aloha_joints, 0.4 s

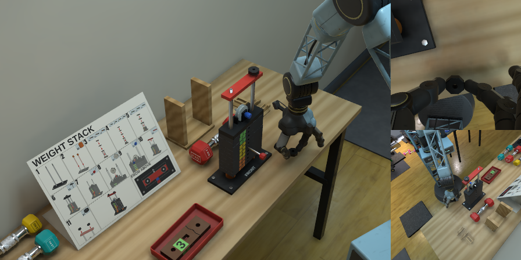R joints -12 40 -14 116 18 25 71, 644 0 52, 2 -3 -100, 7 -100 3, 29, tips 0 -29 175, 30 96 176, 0 24 177, -30 95 176. Torso joints 530. Camera -249 825 1186, 67 -35 -66, -49 -87 -4
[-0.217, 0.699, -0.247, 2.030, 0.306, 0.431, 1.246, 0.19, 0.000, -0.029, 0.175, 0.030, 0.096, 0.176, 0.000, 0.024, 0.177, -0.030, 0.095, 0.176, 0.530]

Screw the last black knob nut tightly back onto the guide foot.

[-0.207, 0.627, -0.252, 1.989, 0.233, 0.531, 1.158, 0.09, 0.000, -0.022, 0.174, 0.030, 0.095, 0.176, 0.000, 0.015, 0.175, -0.030, 0.094, 0.177, 0.530]
